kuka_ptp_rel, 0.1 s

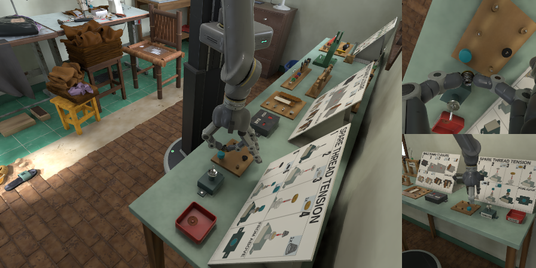R joints 56 45 19 109 -36 35 -75, 448 -330 79, 0 0 -100, 68 73 0, 16, tips 0 -23 158, 30 105 171, 0 17 161, -30 110 169. Torso joints 866. Camera 825 -748 603, -59 48 -65, 58 81 8

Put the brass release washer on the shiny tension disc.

PTP_REL {A1 0.74, A2 0.70, A3 0.55, A4 -3.15, A5 -0.10, A6 2.95, A7 -2.78}
GRIP(1.2)
